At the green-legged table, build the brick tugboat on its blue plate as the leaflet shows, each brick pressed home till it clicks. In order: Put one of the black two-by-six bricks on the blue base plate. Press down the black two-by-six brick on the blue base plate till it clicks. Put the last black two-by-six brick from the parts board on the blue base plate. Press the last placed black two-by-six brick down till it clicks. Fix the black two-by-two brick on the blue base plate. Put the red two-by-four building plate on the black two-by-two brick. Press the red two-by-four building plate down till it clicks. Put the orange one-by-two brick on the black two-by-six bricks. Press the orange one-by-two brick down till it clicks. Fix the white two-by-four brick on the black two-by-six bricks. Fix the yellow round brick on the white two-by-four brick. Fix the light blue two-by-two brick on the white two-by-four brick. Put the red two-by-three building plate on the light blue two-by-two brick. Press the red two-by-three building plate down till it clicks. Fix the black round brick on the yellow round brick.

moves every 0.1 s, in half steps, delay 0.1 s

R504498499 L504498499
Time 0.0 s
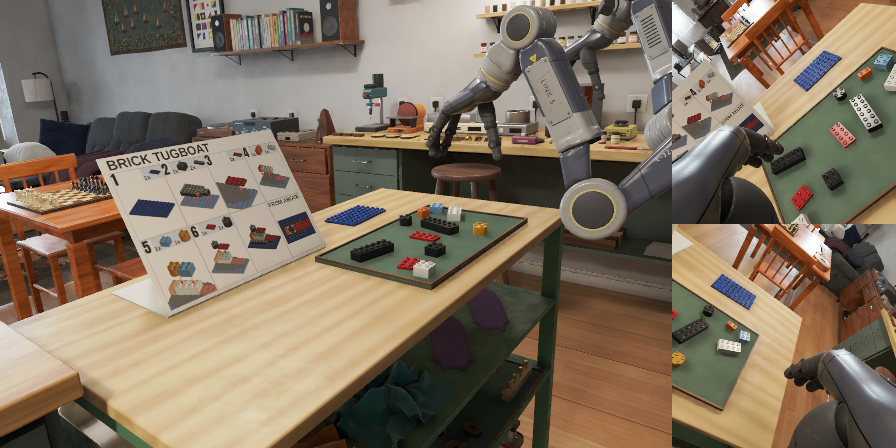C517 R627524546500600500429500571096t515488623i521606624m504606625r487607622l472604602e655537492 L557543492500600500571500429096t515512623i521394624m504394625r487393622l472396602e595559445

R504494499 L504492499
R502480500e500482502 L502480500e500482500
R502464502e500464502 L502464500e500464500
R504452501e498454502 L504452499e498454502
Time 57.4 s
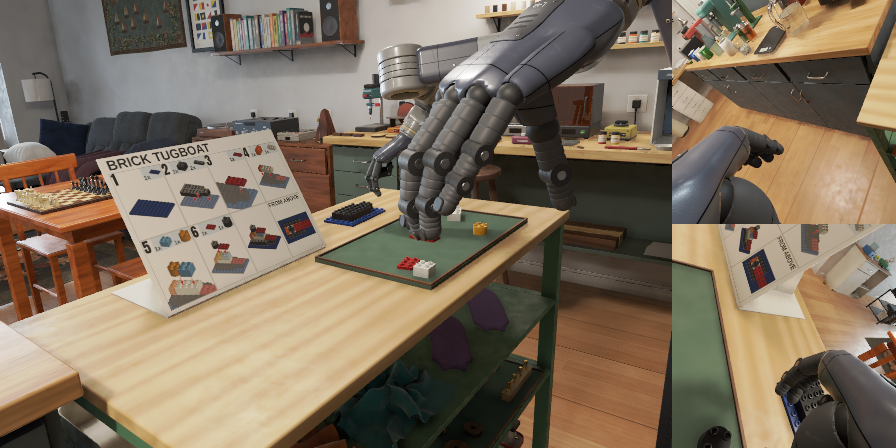C517 R529577568500600500402500482051t515513624i524580625m507580625r490540566l478539559e530506510 L524527340500600500597500526096t515512623i521394624m504394625r487393622l472396602e584543348

R523500450500464500500e498508486
R525502448500464500500e497512482
R527502446498464500500e497516478
R526502444498464500500e495504477
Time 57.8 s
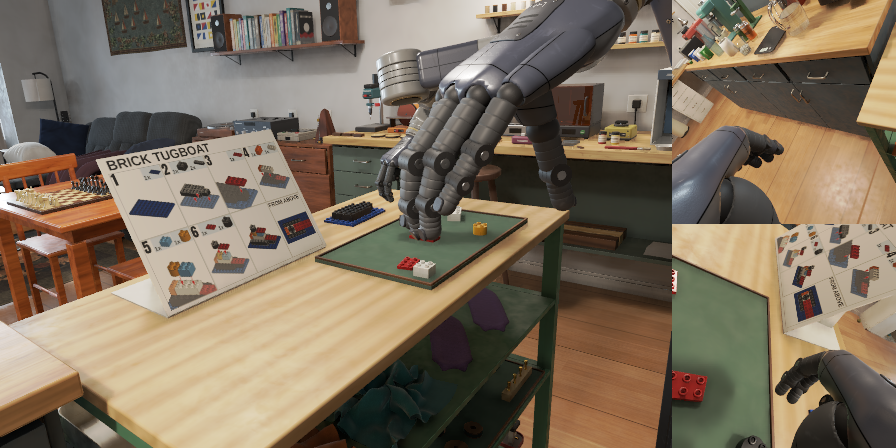C517 R534578557500600501411500455051t515513624i524580625m507580625r490540566l478539559e530509506 L524527340500600500597500526096t515512623i521394624m504394625r487393622l472396602e585543348

R528506441500464500500e495494477
R527508437500466500500e491484469
R529510435500468498500e493486469
R529512437498470498500e493488469
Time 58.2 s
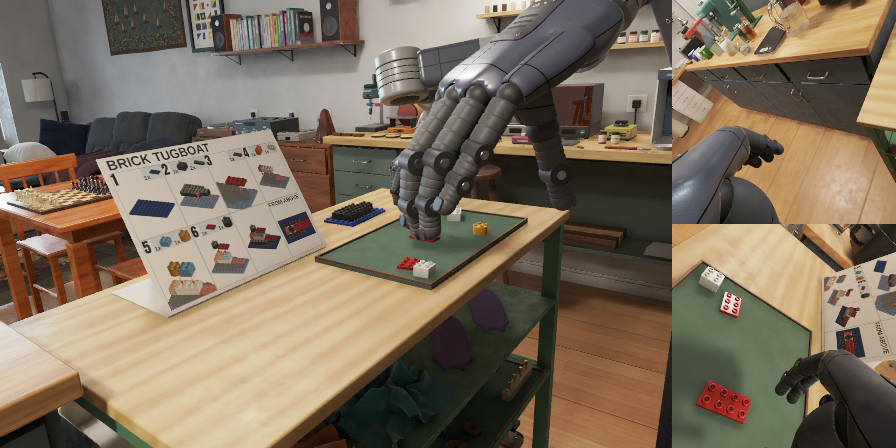C517 R540579543500600501426500433051t515513624i524580625m507580625r490540566l478539559e529508500 L524527340500600500597500526096t515512623i521394624m504394625r487393622l472396602e584543348

R525514448498480500500e495484477
R519512461e497490482
R511506480e498496488
hold
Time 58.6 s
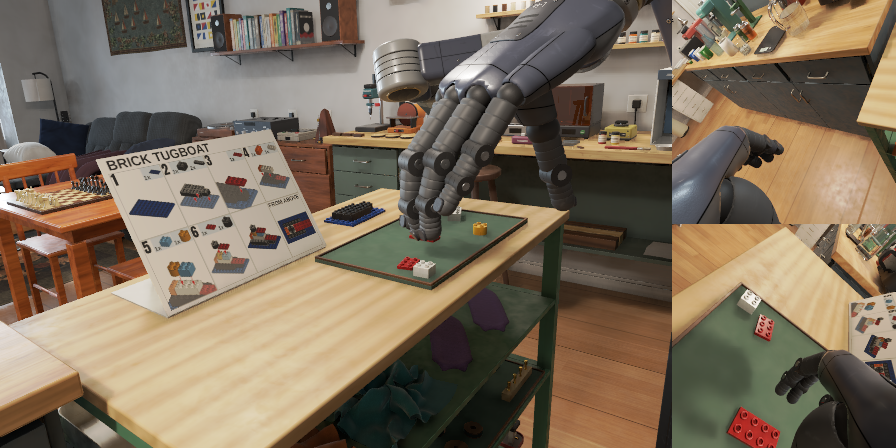C517 R544582533500600500434500424051t515513624i524580625m507580625r490540566l478539559e528505495 L524527340500600500597500526096t515512623i521394624m504394625r487393622l472396602e584543348

hold
hold
hold
hold
hold
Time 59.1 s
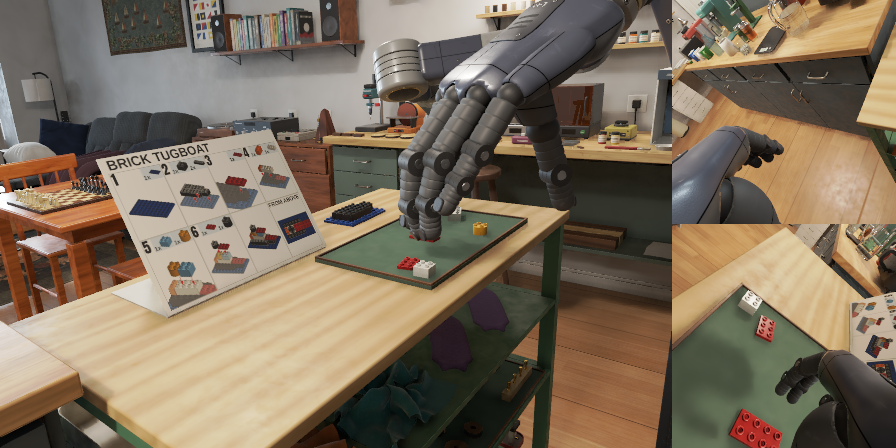C517 R544582533500600500434500425051t515513624i524580625m507580625r490540566l478539559e528505495 L524527340500600500597500526096t515512623i521394624m504394625r487393622l472396602e584543348

hold
Rt500499500i500502500
Rt500494501i498508501m499491497
Rt500485501i495515501m498471479
Rt500479499i494520499m499466460
Rt500481498i494517498m501476457
Ri496510498m501491475
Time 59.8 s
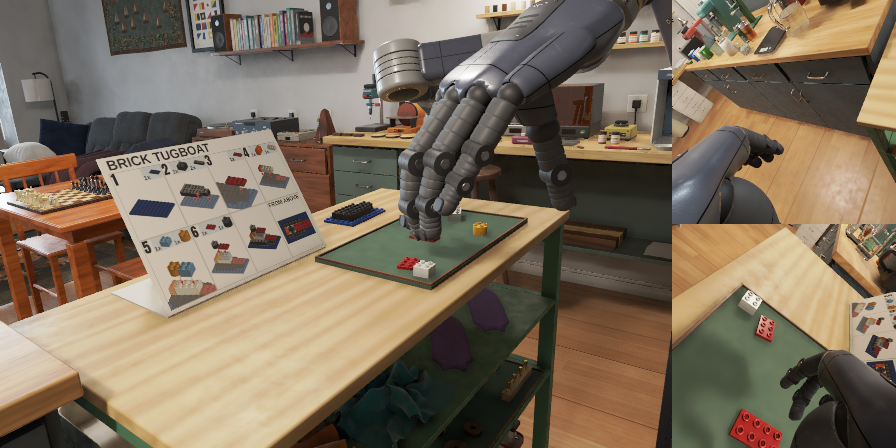C517 R544582533500600500434500425059t515499625i520595626m505551603r490540566l478539559e528505495 L524527340500600500597500526096t515512623i521394624m504394625r487393622l472396602e584543348

Rm501498491
Rm500500495
Rm500501496
R502506502t500508501i499493501
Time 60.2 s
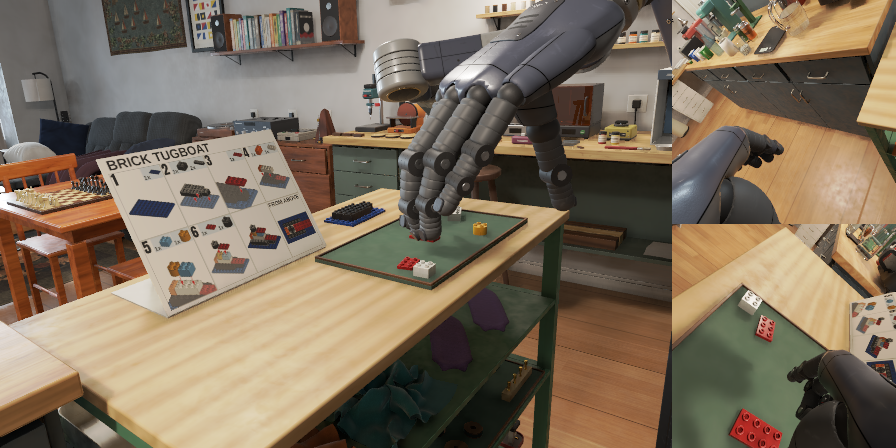C517 R544582533500600500434500425071t515488623i516604624m506543576r490540566l478539559e528505495 L524527340500600500597500526096t515512623i521394624m504394625r487393622l472396602e584543348

R502516502t500512501i499488501
R504526501t500513501i500489500
R505538503t500511497i500494498
R504544501t500511491i500492489
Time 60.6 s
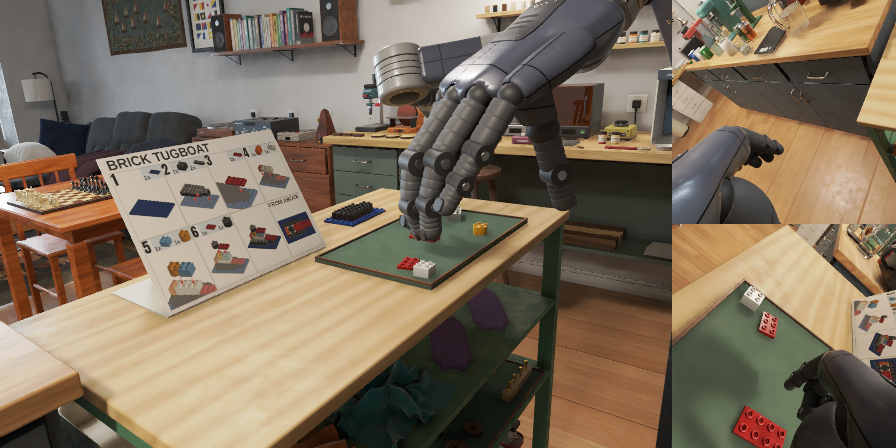C517 R545586533500600500434500425053t515499624i515592626m506544574r490540566l478539559e528507495 L524527340500600500597500526096t515512623i521394624m504394625r487393622l472396602e584543348

R502546502t501513483i501488482e505522509
R502540500i501489485e505518507
R504530499t500505496i500499499e505516505
R502522500t499508498i500494500m500500498r500501498l501500499e502510502
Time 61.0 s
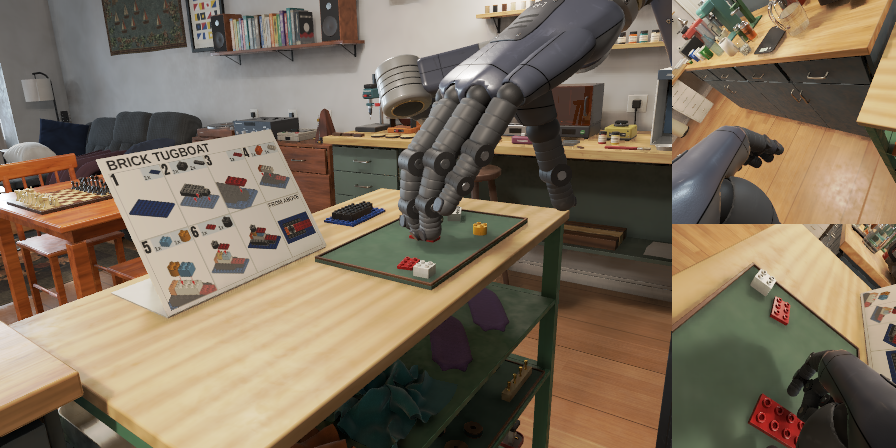C517 R545596534500600500434500425031t516515610i516578609m506544574r490540566l478539559e529513497 L524527340500600500597500526096t515512623i521394624m504394625r487393622l472396602e584543348

R502520500t500501499i500500499m501500500r500501500l501500500e502510500
R502514500t500506497i501492495m500500498r500500499l500500499e502508500
Rt501511497i502488496m500500497r500500497l500500498e500502498
R504506501t501511497i502489496l501500497
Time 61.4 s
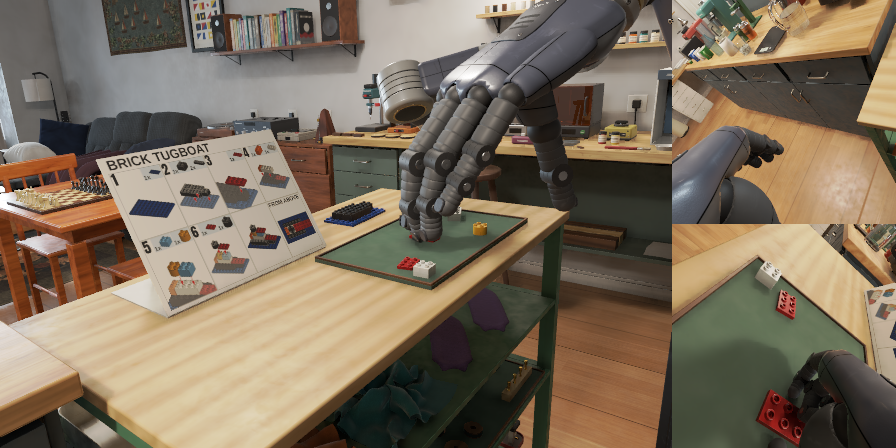C517 R545600533499600500434499425025t516519607i516575608m506544574r490541565l479539559e530515498 L524527339500600500597500526096t515512623i521394624m504394625r487393622l472396602e585543348

Rt501502499i500499499m500500497r500500497l501501497
Rt501497500i499504501m500500497r500500497
R500502500500498500500m500500497l500501498
Rm501500500r500501500l500500501
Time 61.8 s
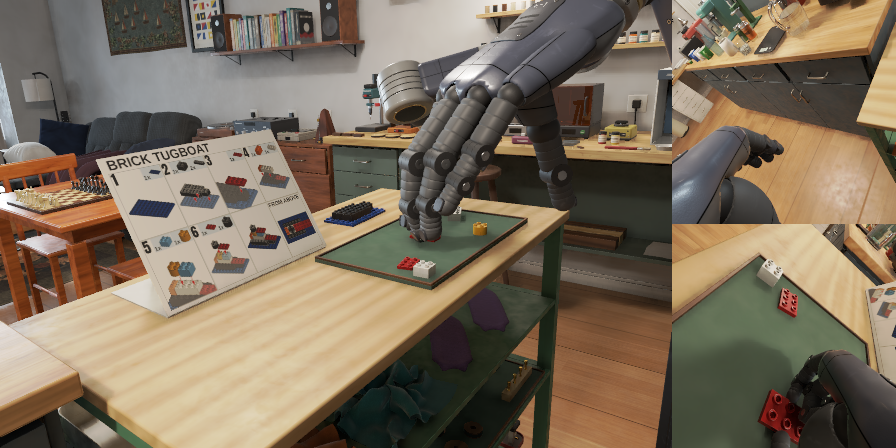C517 R545600534500600500434500425017t516525605i517569606m506544569r490540561l479540555e530515498 L524527340500600500597500526096t515512623i521394624m504394625r487393622l472396602e584543348

R502500500500500500500t500495501i499505501m500500503r500500502l500499502
Rt500501501i500500501r500500503l500499503
R502502500t500505500i500496500m500500501r500500501l500500501
Rt501507499i501494499m500500497r500500497l500501498
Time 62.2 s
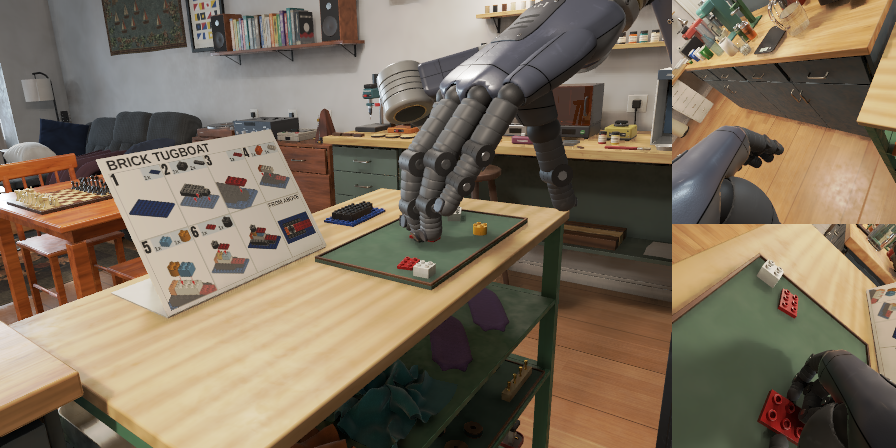C517 R545600534500600500435500424021t517522606i517572606m506544571r490540563l479539557e530515498 L524527340500600500597500526096t515512623i521394624m504394625r487393622l472396602e584543348

Rt501506499r500500497l501501498
Rt501505499i501496499m500500497r500500497l501501498
Rm500500497r500501497l500501498
Rm500500497
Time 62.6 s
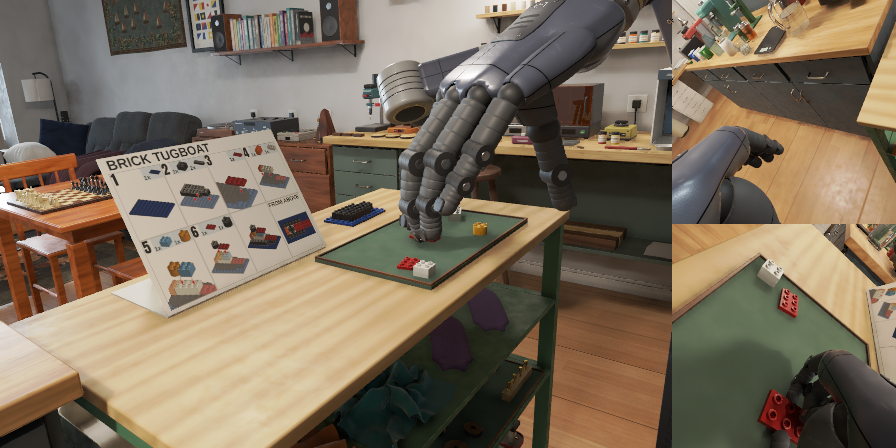C517 R545600534500600500435500424016t517525605i517568606m506544568r490541560l479540555e530515498 L524527340500600500597500526096t515512623i521394624m504394625r487393622l472396602e584543348

Rt500505499i500495499m500500497r500501497l500500498
R502498500m500501498l500501498
R502494500
R502488500t501506499i501494499m500501499r499501499
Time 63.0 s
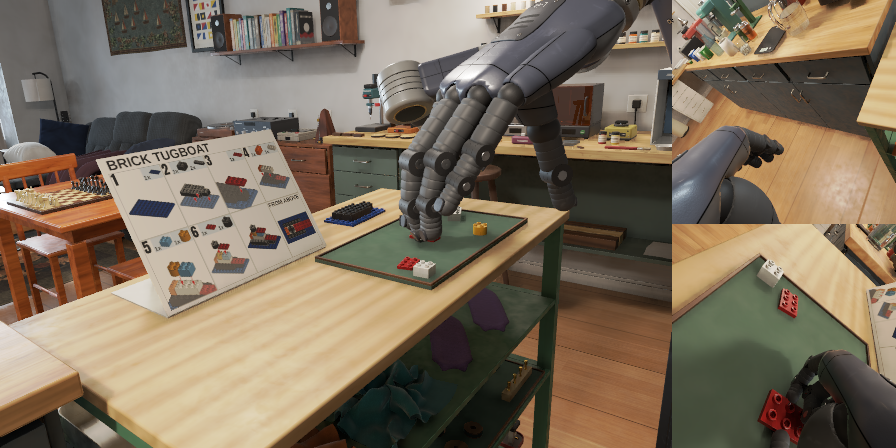C517 R545600534500600500435500424015t517526606i517569606m506544564r490542557l478541552e530515498 L524527340500600500597500526096t515512623i521394624m504394625r487393622l472396602e584543348

R502482500
R502478502
R501476504
R499468506
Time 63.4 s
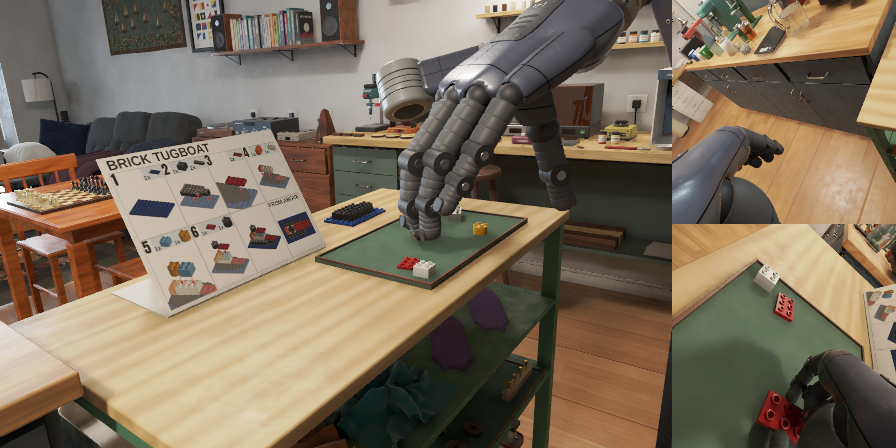C517 R545597534500600500435500424016t517526606i517568607m506545563r490542556l478542551e529513497 L524527340500600500597500526096t515512623i521394624m504394625r487393622l472396602e584543348

R497458507e493470497
R497456508
R499464508
R503478504
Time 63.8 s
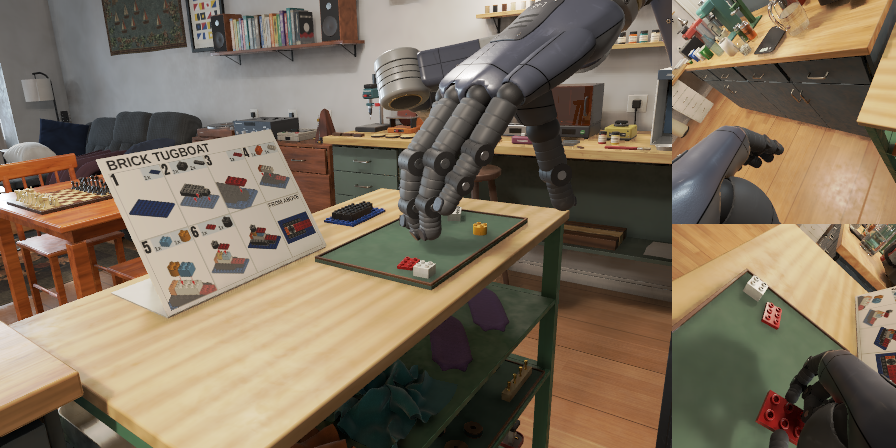C517 R544588535500600500435500424016t517526607i517568607m506545563r490542556l478542551e528508497 L524527340500600500597500526096t515512623i521394624m504394625r487393622l472396602e584543348

hold
hold
hold
R496494513500506500500
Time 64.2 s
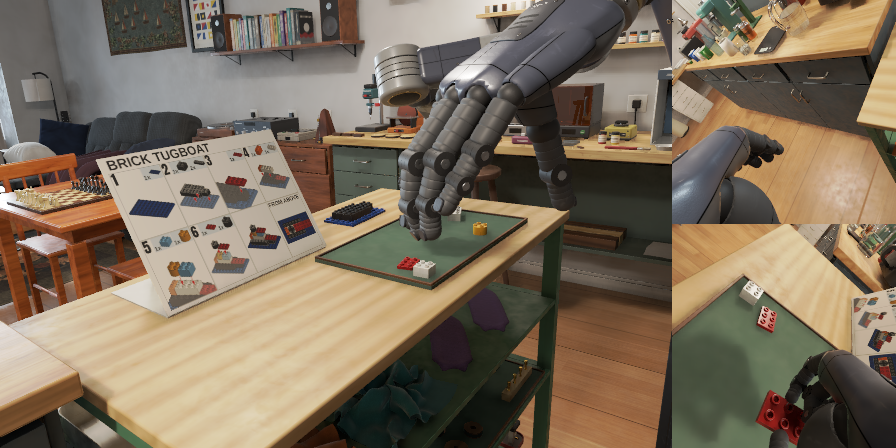C517 R544586536500600500435500424016t517526607i517568607m506545563r490542556l478542551e528507497 L524527340500600500597500526096t515512623i521394624m504394625r487393622l472396602e584543348

R490490526500512500500
R483486539500520500500
R479484550500526500500e502478528
R475486554500530500500e505478534
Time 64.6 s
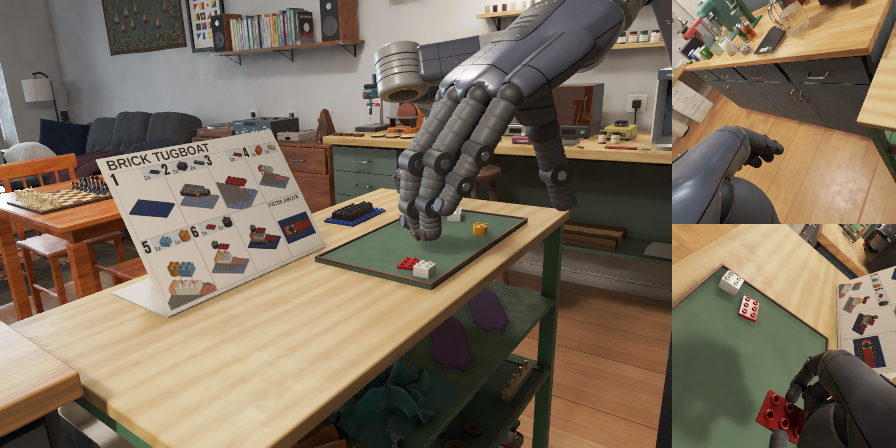C517 R541583542500600500426500432016t517526607i517568607m506545563r490542556l478542551e528506501 L524527340500600500597500526096t515512623i521394624m504394625r487393622l472396602e584543348

R475490554500534502500e504478528
R477490552502534502500
R479492550502534500500
R479494548500534500500
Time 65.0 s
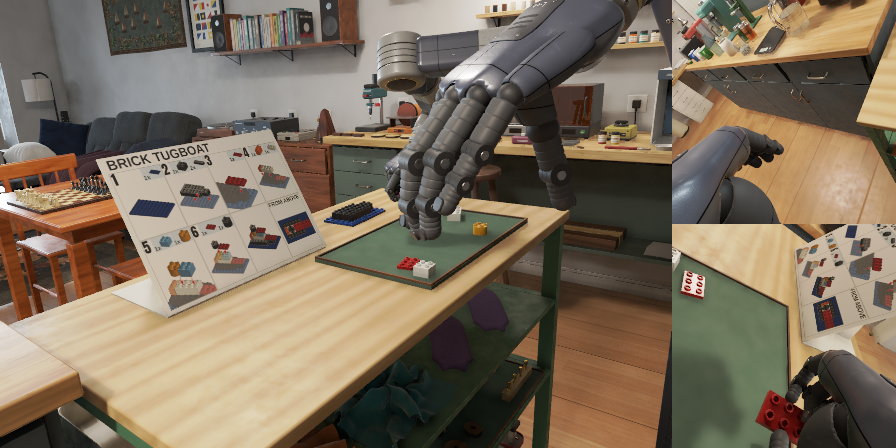C517 R535581555500600500412500453016t517526607i517568607m506545563r490542556l478542551e529501507 L524527340500600500597500526096t515512623i521394624m504394625r487393622l472396602e584543348

R480496545500534502500
R482496543502534500500e504486514
R482498543502534500500
R480498543500534502500
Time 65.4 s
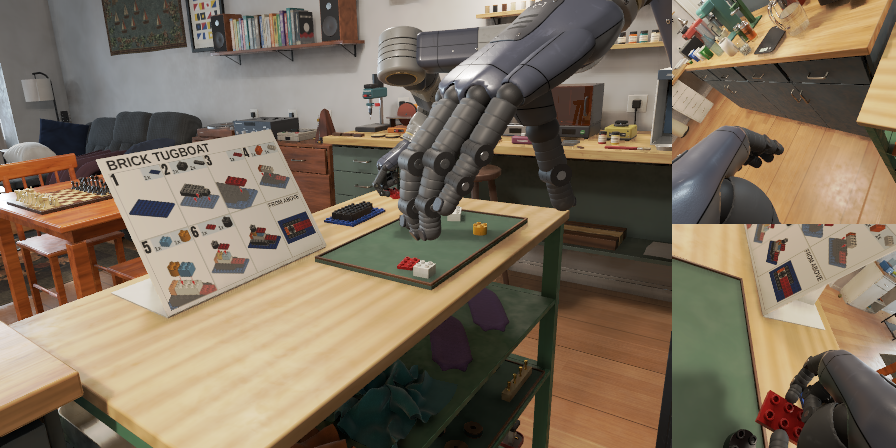C517 R530581565500600500402500478016t517526607i517568607m506545563r490542556l478542551e530499511 L524527340500600500597500526096t515512623i521394624m504394625r487393622l472396602e584543348

R480498543500534502500
R482498543502534500500e501492504
R482500543502534500500e501490504
R480502543502534500500
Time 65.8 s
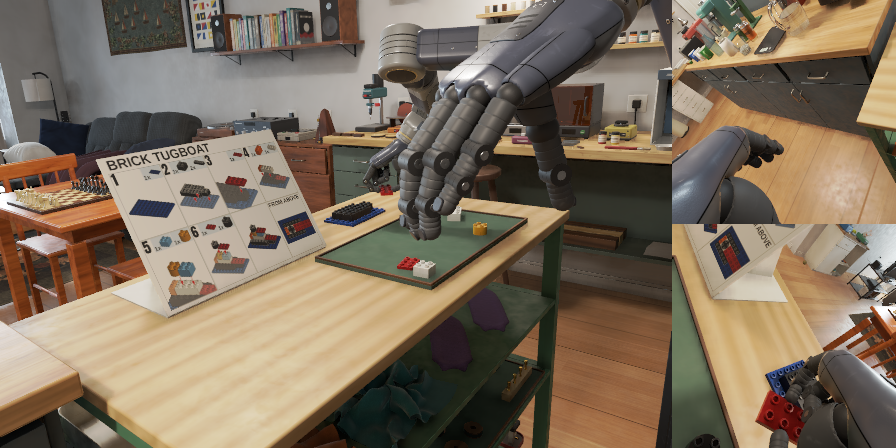C517 R525581575500600500400500505016t517526607i517568607m506545563r490542556l478542551e531498513 L524527340500600500597500526096t515512623i521394624m504394625r487393622l472396602e584543348

R480504545502534500500
R481506547500536500500
R479510548500536500500e503504510
R477514550502534502500
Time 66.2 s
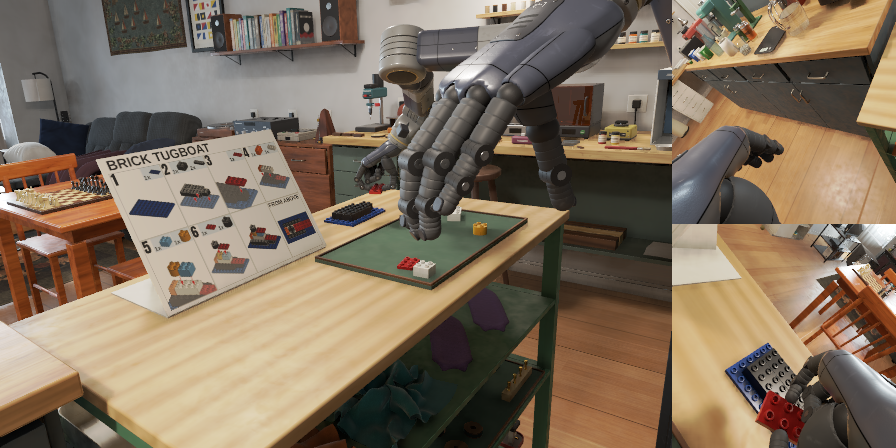C517 R520582585500600499405501532016t517526607i517568607m506545563r490542556l478542551e531498514 L524527340500600500597500526096t515512623i521394624m504394625r487393622l472396602e584543348

R477516552502532502500
R477522552502532500500
R479528550502528500500
R484526541502518500500e511522523
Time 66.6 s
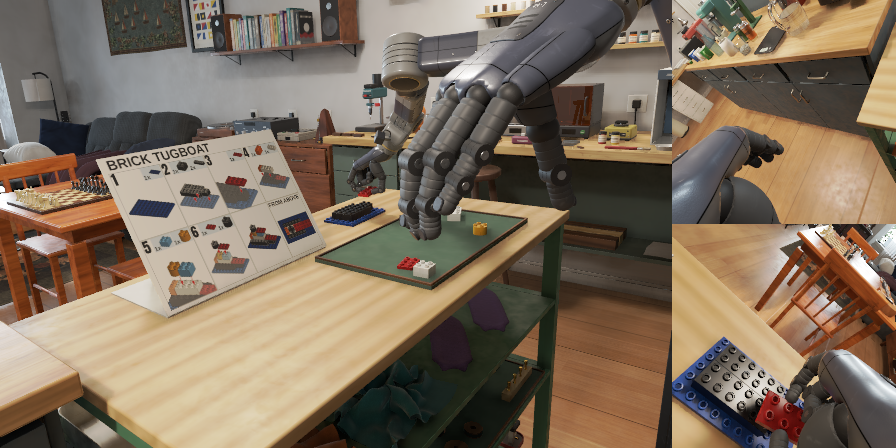C517 R514587597500600500416500554016t517526607i517568607m506545563r490542556l478542551e533502517 L524527340500600500597500526096t515512623i521394624m504394625r487393622l472396602e585543348

R488518528
R494508513
hold
hold
